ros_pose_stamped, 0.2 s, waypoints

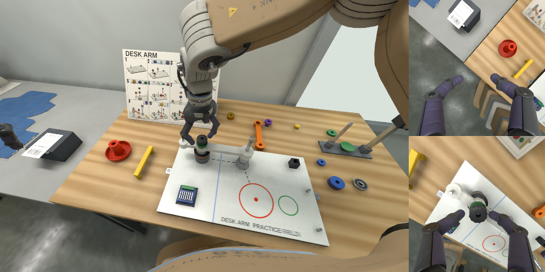R 410 -75 953, 1 -1 -100, 23 -97 1, 45, tips 0 -31 146, 0 31 147. L 360 356 1077, 28 10 -95, 35 -94 0, 52, tips 0 34 146, 0 -34 146. Base. Head -13 49. Camera 102 -15 1322, 64 -15 -75, -22 -98 0
right_pose: {position: {x: 0.4097, y: -0.0754, z: 0.9526}, orientation: {x: 0.994, y: 0.113, z: 0.003, w: 0.005}}
right_gripper: {position: 0.0451}
right_thumb: {thumb_x: 0.0000, thumb_y: -0.0311, thumb_z: 0.1459}
right_index: {index_x: 0.0000, index_y: 0.0306, index_z: 0.1466}
left_pose: {position: {x: 0.3600, y: 0.3558, z: 1.0770}, orientation: {x: -0.973, y: -0.175, z: -0.149, w: 0.025}}
left_gripper: {position: 0.0517}
left_thumb: {thumb_x: 0.0000, thumb_y: 0.0345, thumb_z: 0.1462}
left_index: {index_x: 0.0000, index_y: -0.0338, index_z: 0.1463}
base: {forward: 0.0000, left: 0.0000, turn_left: 0.000}
head: {pan: -0.222, tilt: 0.849}

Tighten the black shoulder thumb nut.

right_pose: {position: {x: 0.4094, y: -0.0759, z: 0.9525}, orientation: {x: 0.927, y: 0.375, z: 0.003, w: 0.004}}
right_gripper: {position: 0.0353}
right_thumb: {thumb_x: 0.0000, thumb_y: -0.0261, thumb_z: 0.1459}
right_index: {index_x: 0.0000, index_y: 0.0256, index_z: 0.1466}
left_pose: {position: {x: 0.3598, y: 0.3559, z: 1.0773}, orientation: {x: -0.973, y: -0.174, z: -0.149, w: 0.025}}
left_gripper: {position: 0.0521}
left_thumb: {thumb_x: 0.0000, thumb_y: 0.0352, thumb_z: 0.1462}
left_index: {index_x: 0.0000, index_y: -0.0340, index_z: 0.1463}
